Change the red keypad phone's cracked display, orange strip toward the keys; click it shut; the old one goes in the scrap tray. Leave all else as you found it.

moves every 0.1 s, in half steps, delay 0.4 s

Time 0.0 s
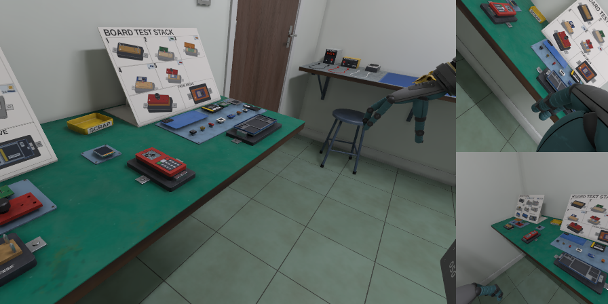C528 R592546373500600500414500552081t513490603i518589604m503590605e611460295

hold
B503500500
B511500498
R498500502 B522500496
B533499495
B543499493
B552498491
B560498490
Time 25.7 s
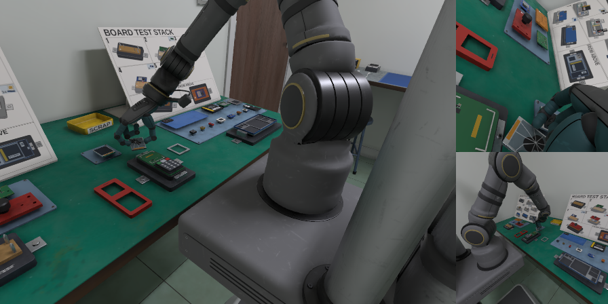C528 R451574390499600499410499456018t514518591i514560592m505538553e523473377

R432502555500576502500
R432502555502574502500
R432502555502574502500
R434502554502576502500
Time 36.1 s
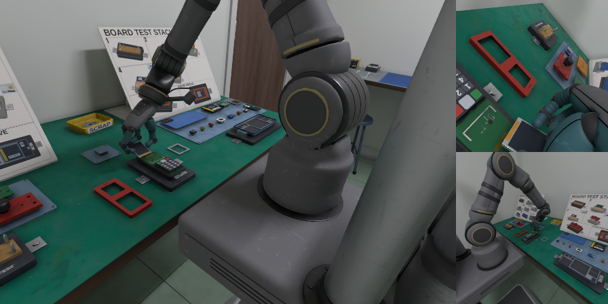C528 R458574381500600501441500420018t514519591i514560591m505538553e512471367

hold
hold
hold
hold
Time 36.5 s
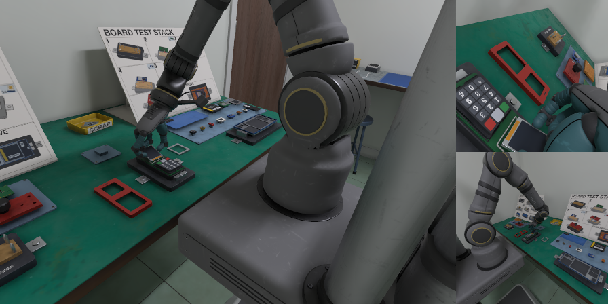C528 R463575379500600500441500419018t514519591i514560591m505538553e514470366

R498500500
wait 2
R500496502
R502496502500502500500
R502500502
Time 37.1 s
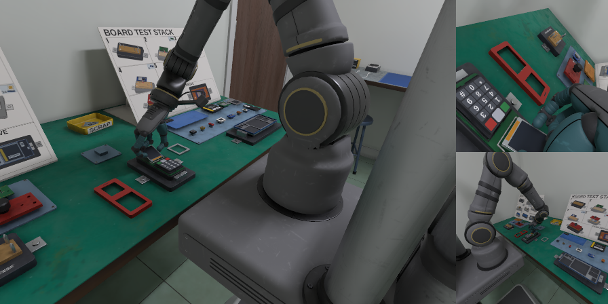C528 R463575379500600500441500419018t514519591i514560591m505538553e514470366

R502506502
R502512502e490506502
R500516502e488506502
hold
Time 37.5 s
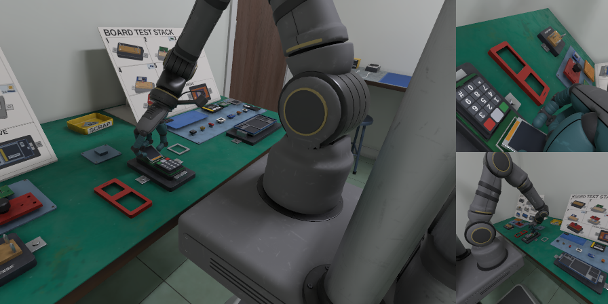C528 R463574379500600500441500419018t514519591i514560591m505538553e514470366

hold
hold
hold
Rt500504499i501496499
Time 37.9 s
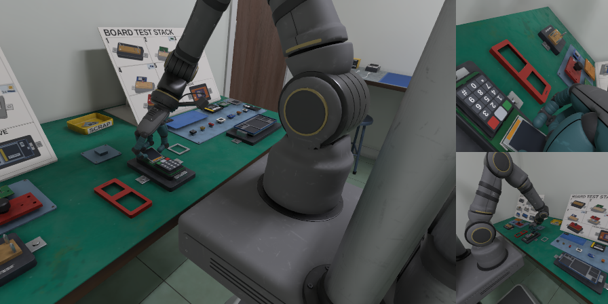C528 R463576379500600500440500420018t514519591i514560591m505538553e513470366

R500498500t501500500i500499500
Rt500499500i500501500
R500496500t500498500i500502500
R500486502t499497500i499503500
R504476507t499494500i499506500m500499503
R517478535m500499506
R534488567m500499506
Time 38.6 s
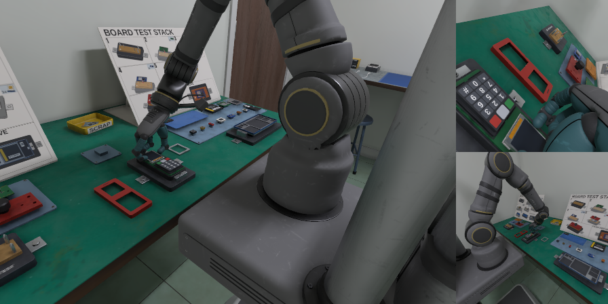C528 R463577379500600500440500420018t514518591i514561592m505538553e513470366

R546500597i500501500m500500505
R553508608m500500504
R548508596
R538508576500498500500
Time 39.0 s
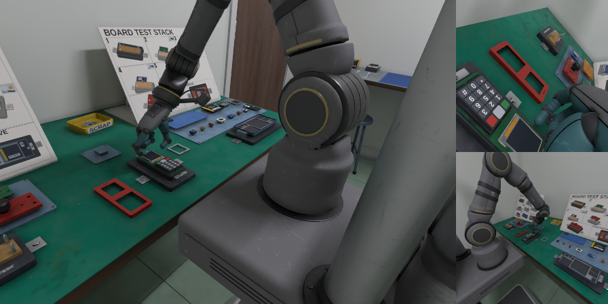C528 R465574382500600500440500420026t513513591i513566592m505537557e514469365

R523504544m500500501
R511502522
hold
hold
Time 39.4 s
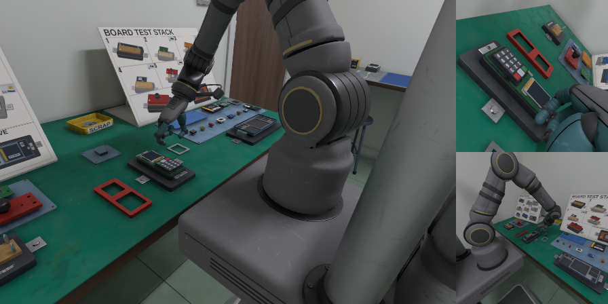C528 R473575398500600500440500420027t513512591i513567592m505537562e515472372

hold
R500516500
R500534498
R500548498
R500548500
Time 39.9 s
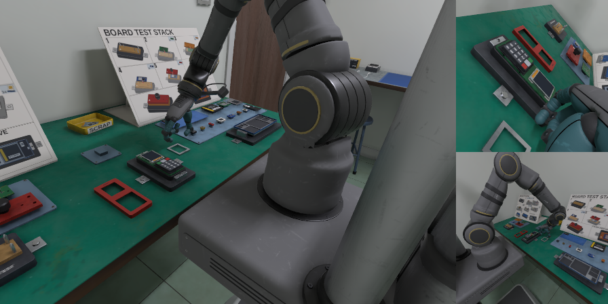C528 R475575402500600500441500419027t513512591i513567592m505537562e515474375

R502534500
hold
hold
hold
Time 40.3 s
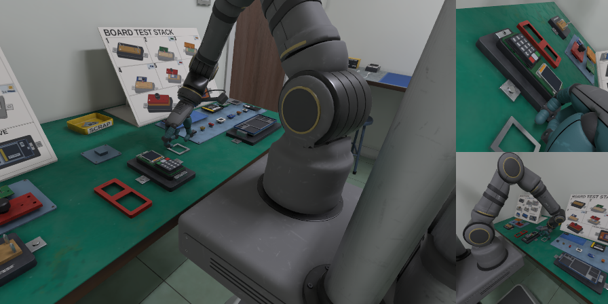C528 R475580401500600500441500419027t513512591i513567592m505537562e514476377

hold
Rt501506500i501494500
Rt501511500i501489500
Rt501511500i501488500
Rt500502499i500500499
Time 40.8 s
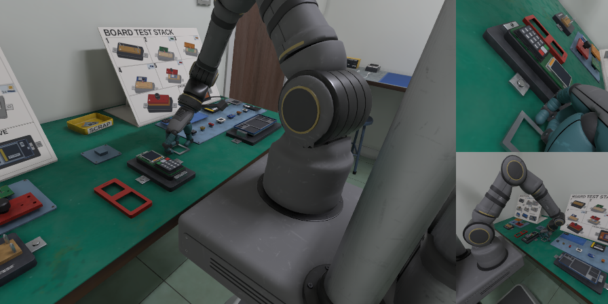C528 R475583401500600500441500419027t513512591i513567592m505537562e513478379

Ri501497498m500500499
Rm500500497
Rt500503499i501495499
Rt500504499m500500497
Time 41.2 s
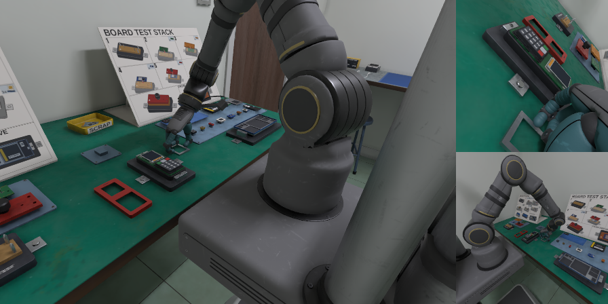C528 R475583401500600500441500419022t514515592i513563593m505537562e513478379

hold
Rt500505499i501495499m500500498
hold
Rt500506498i501493498m500500497
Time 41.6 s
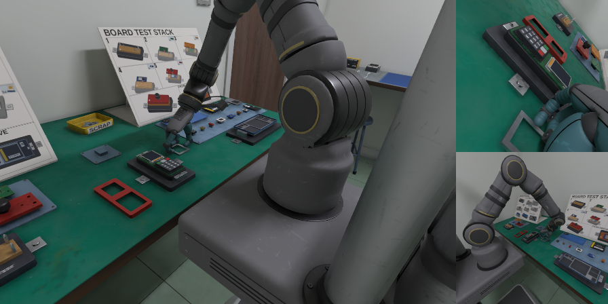C528 R475583401500600500441500419022t514515591i514563591m505537559e513478379

hold
R500490500t500508498i501492498
R500478500m500500498
R494456493
R490442482
R474446452m500501498
R460466423
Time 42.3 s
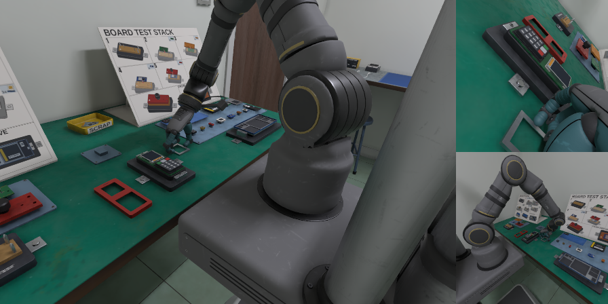C528 R475583401500600500441500419022t514515591i514563591m505537556e513478379

R449484402
R449496400
R459502419498500500500
R469506441
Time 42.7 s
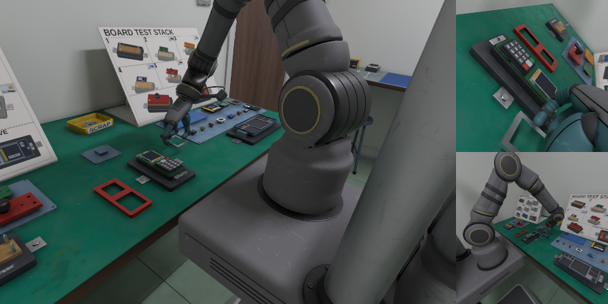C528 R474575399500600500441500419022t514515591i514563592m505537554e515473374

R483506469
hold
hold
hold
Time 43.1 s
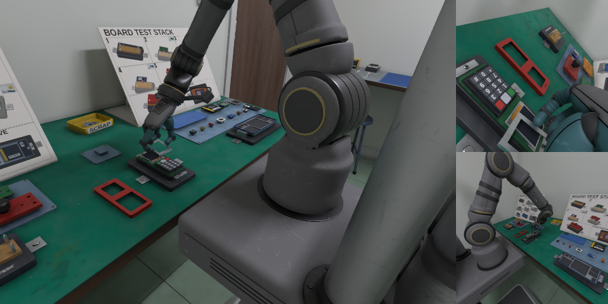C528 R465574383500600500441501419023t514515591i514563592m505538553e515470367

hold
R500500500500502500500
R500502500500504500500
R502506500
